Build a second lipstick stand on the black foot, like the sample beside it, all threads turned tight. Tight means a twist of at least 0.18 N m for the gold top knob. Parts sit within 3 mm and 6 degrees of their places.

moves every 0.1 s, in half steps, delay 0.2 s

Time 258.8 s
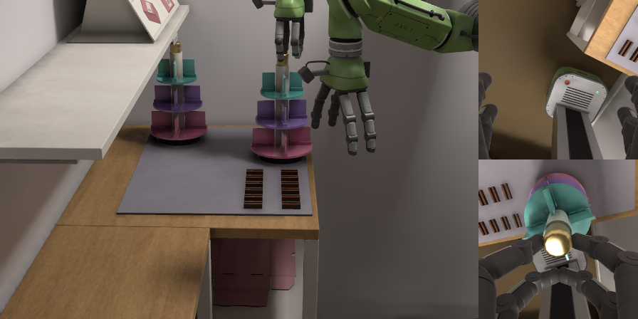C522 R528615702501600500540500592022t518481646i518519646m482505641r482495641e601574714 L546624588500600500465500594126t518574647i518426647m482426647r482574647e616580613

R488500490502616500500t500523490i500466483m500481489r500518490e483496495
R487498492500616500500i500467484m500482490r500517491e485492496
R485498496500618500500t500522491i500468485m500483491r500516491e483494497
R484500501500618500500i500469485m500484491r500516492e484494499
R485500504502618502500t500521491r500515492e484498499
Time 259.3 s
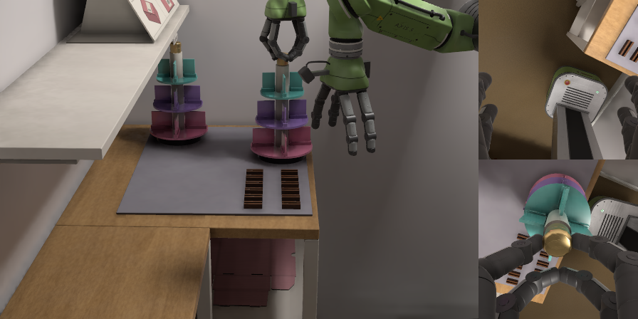C522 R525615699501600500599499510023t518480646i518519646m482506642r482495641e597574712 L546624588500600500465500594126t518574647i518426647m482426647r482574647e616580613

R487500508502618502500t500520492i500470486m500485492e484502501
R488500512500618500500r500514493e486500502
R490500514500618500500t500520492i500471487m500486493e488498504
R493500517500618500500r500513493e490502504
R497500519500618500500t500519492i500472487e495502505
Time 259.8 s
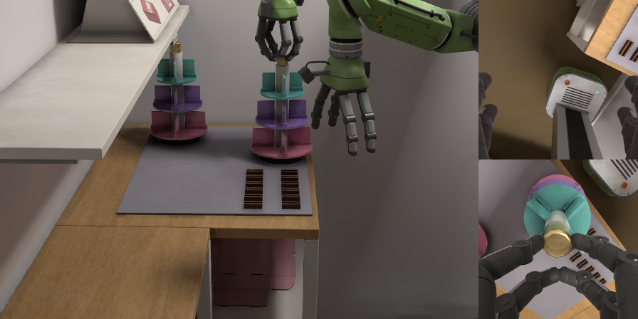C522 R521615701501600500558500418023t518480646i518519646m482506642r482495642e594574712 L546624588500600500465500594126t518574647i518426647m482426647r482574647e616580613

R499500518502616500500e497500505
R503500520502616500500t501518493i500472488m500487493r500512494e501500506
R507500519500618500500e505502505
R511500517500618500500e509502507
R514500514502618500500e511502504
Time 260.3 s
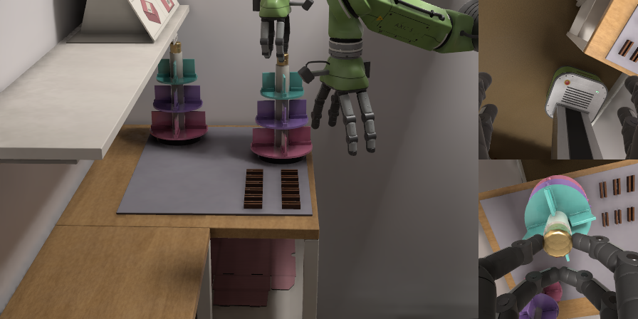C522 R520615705501600500467500406023t518480646i518519646m482506642r482495642e593574714 L546624588500600500465500594126t518574647i518426647m482426647r482574647e616580613

R518500511502618500500i500473488m500488494e513504504
R520500509502618500500t500518493e515504504
R521500505500616500500r500511494e514502502
R520500501500616500500i500474489e514506502
R520500497502618500500e512512498
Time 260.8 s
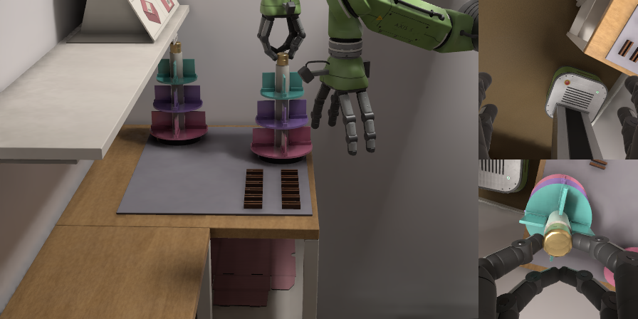C522 R523615708501600500401501483023t519480646i518519646m482506642r482495642e596575715 L545624588500600500465500594126t518574647i518426647m482426647r482574647e616580613

R519500493502614500500
R515500492500600500500
R511500492500580500500
R507500495500546500500
hold
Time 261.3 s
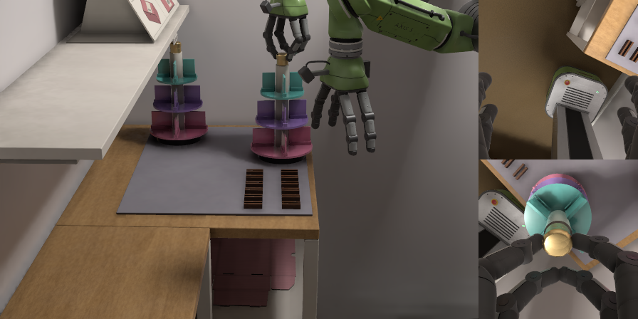C522 R527615707500600500431500572023t519480646i518519646m482506642r482495642e600578715 L546624588500600500465500594126t518574647i518426647m482426647r482574647e616580613

hold
R502500500500500498500
hold
R502500500500500500500
hold
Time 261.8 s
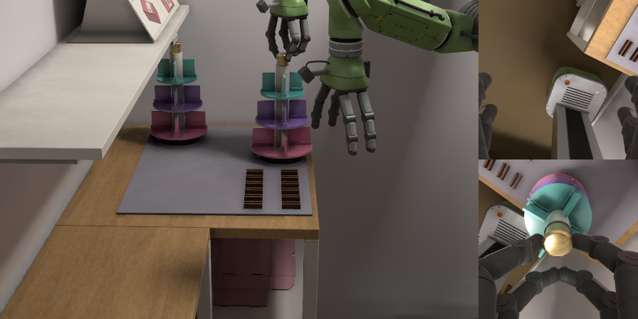C522 R528615706501600500441500581023t519480646i518519646m482506642r482495642e600579714 L546624588500600500465500594126t518574647i518426647m482426647r482574647e616580613

hold
Rt500513495i500480492m500491496r500508496
Rt500504499i500493498m500497499r500503499
Rt500499500i500501500m500501500r500499500
Rt500499500i500501500m500501500r500499500
Rt500498500i500501500m500502500r500498500
Rt500498500i500502500m500502500r500498500
Rt500494500i500505500m500508501r500492501
R502498502i500506500m500514502r500486503
Rt500497500i500504500m500514503r500485503
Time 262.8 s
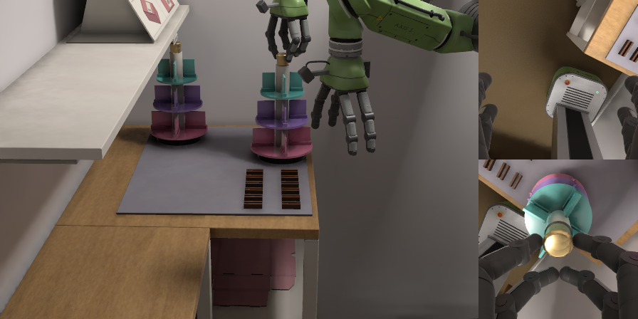C522 R528615706501600500441500581029t519477646i518522647m482509643r482492642e599579714 L546624588500600500465500594126t518574647i518426647m482426647r482574647e616580613

Ri500501500m500511502r500488503
R502498502500494500500t500501500m500506502r500493502
R499498504500470500500r500496501
R495500507500440500500m500502501
R491500507500410500500m500501500
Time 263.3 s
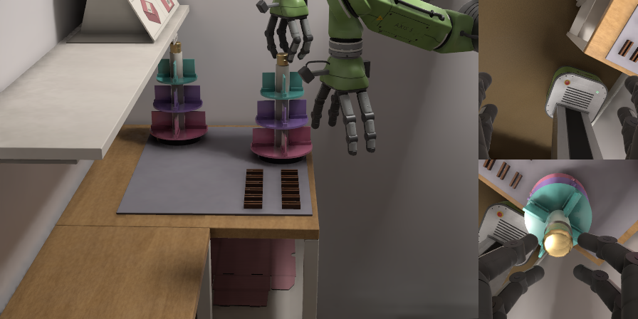C522 R528615706501600500438500578038t519473647i518527647m482525646r482475646e599579715 L546624588500600500465500594126t518574647i518426647m482426647r482574647e616580613

R487498508500392502500
R485498506500384502500
R484498503500382500500e492470501 Le498502500
R486498498500382500500
R487498496498382500500
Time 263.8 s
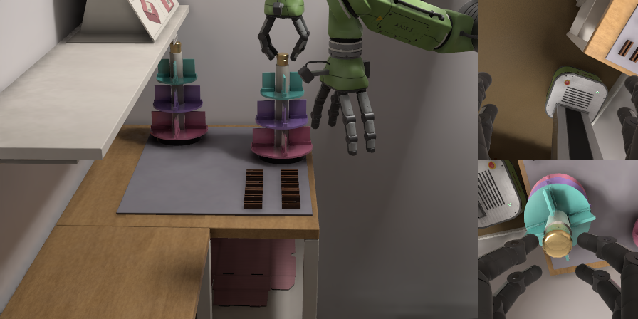C522 R525615708500600501401500513037t519474647i518527647m482526647r482474646e598576715 L545624588500600500465500594126t518574647i518426647m482426647r482574647e616580613

R489500492498382500500
R488496488500382502500e487496496
R492498485500382502500e489502494
R497498484500382500500e491500495
R501496484500382500500e493498495
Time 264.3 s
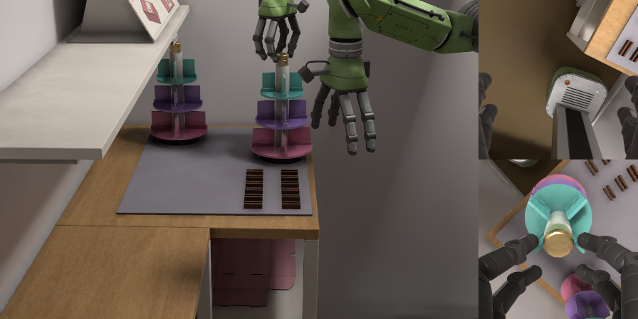C522 R520615706500600500450500413037t519474647i518527647m482526647r482474646e595570714 L546624588500600500465500594126t518574647i518426647m482426647r482574647e616581613

R503498483500382500500e497500494
R507500483500382500500e501500496
R510500484500382500500e503502495
R514500488500382500500e508504497
R517498491500382500500e510506498
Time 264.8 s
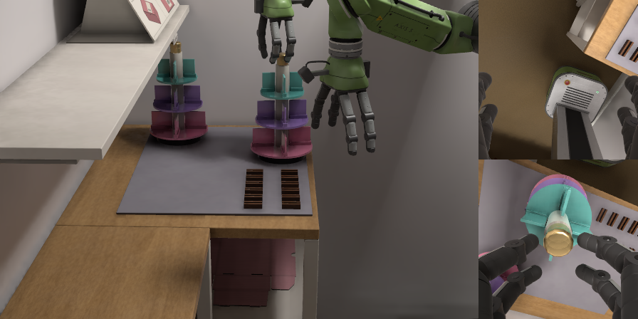C522 R520615702500600500542500409037t519474647i518527647m482526647r482474646e595570713 L546624588500600500465500594126t518574647i518426647m482426647r482574647e616581613

R519498493500382500500e512506500
R520498497500382500500e512506500
R520498501500382500500e512506502
R519500503500382500500e512508502
R517500507500382500500e513506504
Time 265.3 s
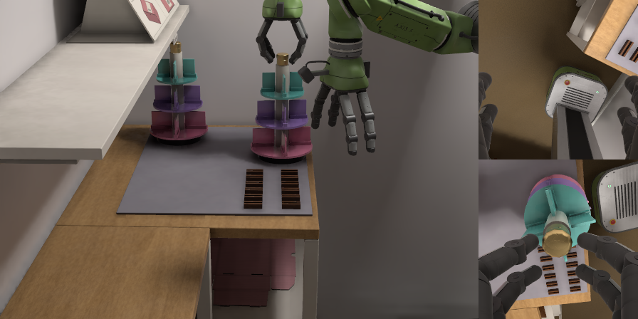C522 R525615699500600500600500504037t519474647i518527647m482526647r482474646e599572713 L546624588500600500465500594126t518574647i518426647m482426647r482574647e616581613

R516498512500382500500e511504504
R514498514500382500500e509506505 Le498498500
R513498516500384500500e507504505
R508500515500398500500e505502505
R504500514500420500500t500503500i500497500m500497500r500502500e503496504
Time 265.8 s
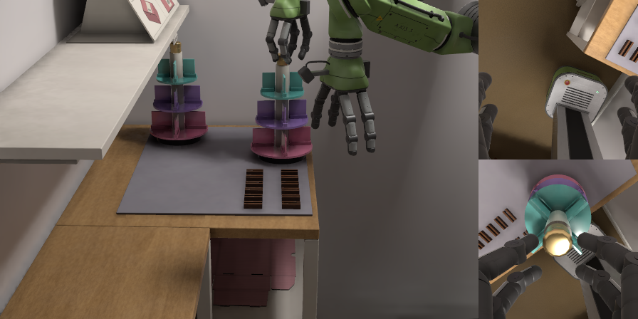C522 R528615701500600500545500589037t519474647i518527647m482526647r482474646e602573714 L546624588500600500465500594126t518574647i518426647m482426647r482574647e616581613

R503500508500454500500t500508500i500491500m500492500r500508500e498496502
R503498504500482500500t500503499i500495499m500495499r500504499e498498500
Rt500513496i500481494m500481494r500519494
Rt499500500i500499500m500497500r500503500
Rt500498501i500501501m500498502r500501502
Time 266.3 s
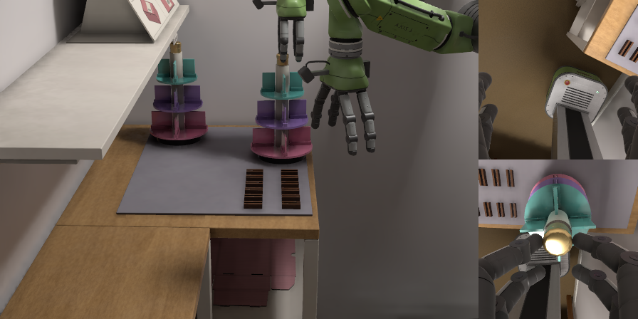C522 R529615704500600500497500600027t519478646i518521646m482520646r482479646e603573714 L545624588500600500465500594126t518574647i518426647m482426647r482574647e616581613

Rt500506498i500491497m500497500r500502500
Rt500519493i500473488m500478490r500521490
Rt500529486i500460477m500465477r500536478
R502500500m500471481r500529481
R502500500500504500500i500462479m500476486r500524486
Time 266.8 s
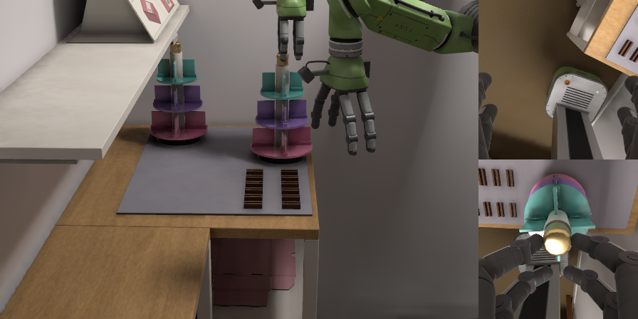C522 R529615704500600500498500600023t518480646i518519646m482505642r482494642e603573714 L546624588500600500465500594126t518574647i518426647m482426647r482574647e616581613

R501500496500530500500t500525489i500464481m500479488r500522488
R501500492500560500500i500465482m500480488r500521489
R498500488500588500500t500524490i500466483m500480489r500520489
R496500485500606500500t500523491i500467484m500482490r500519490e487510494
R492500487500616500500t500522491i500468485r500518491e487500494
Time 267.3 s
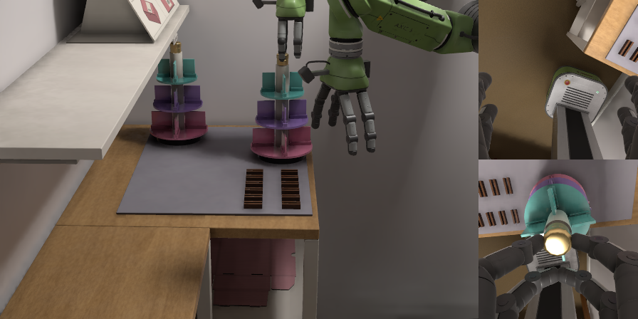C522 R529615703500600500519500598022t518481646i518518646m482505642r482495642e602574714 L546624588500600500465500594126t518574647i518426647m482426647r482574647e616581613

R488500490500618500500t500520491i500469486m500484491r500516491e487496496
R487500492500618500500t500519492i500471487m500486492r500514492e485496496
R485500496498618500500t501518493i500473489m500487494r500513494e485496496
R484500501498618500500t501517493i500474489m500489494r500511494e486496498
R485500504500618500500t500516494i500475490m500489495r500511495e484498499
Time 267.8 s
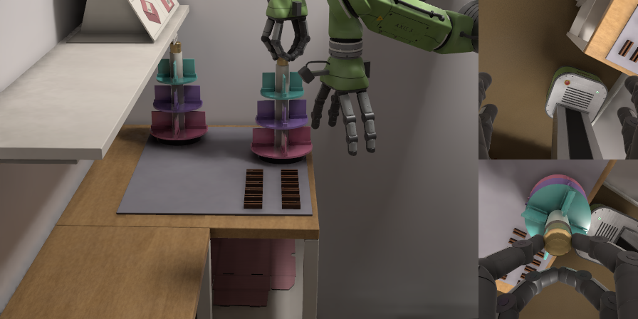C522 R525615699500600501597500526022t518481646i518519646m482505642r482495642e598574712 L546624588500600500465500594126t518574647i518426647m482426647r482574647e616581613

R485502508500618500500i500476490m500490495r500510495e484502499
R487502510500618500500t500515494e486502500
R490500514500618500500i500477490m500491495r500509495e490502502
R493502517500618500500i500477491r500509496e490506504 Le498498500
R497502519500618500500e497504505
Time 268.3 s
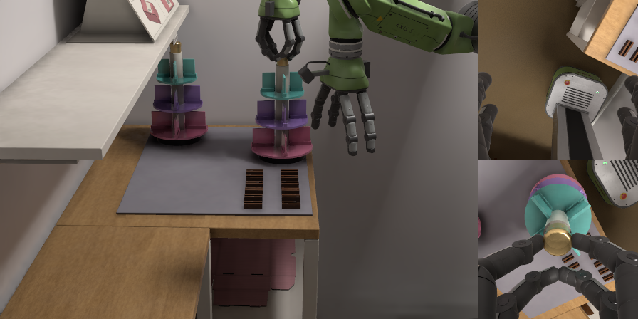C522 R521615700500600500570500428022t518481646i518519646m482505642r482494642e594574712 L546624588500600500465500594126t518574647i518426647m482426647r482574647e616581613

R499500518500618500500e501500506
R503502520500618500500e503502506
R507502519500616500500e507502507
R511500517500616500500e511502506
R515502516500618500500e515502506
